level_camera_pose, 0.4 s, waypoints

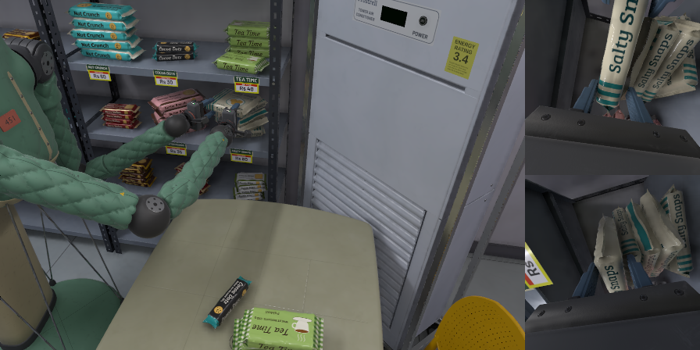R -103 771 1509, 23 1 97, 0 100 -1, 49. L -212 774 1562, 57 1 82, -1 100 -1, 49. Camera 1010, 0 58 81, 100 0 0
R474693627523501597500600499049 L447693640557501582499600499049

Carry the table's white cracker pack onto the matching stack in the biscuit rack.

R470692618523501597500600499049 L443692632
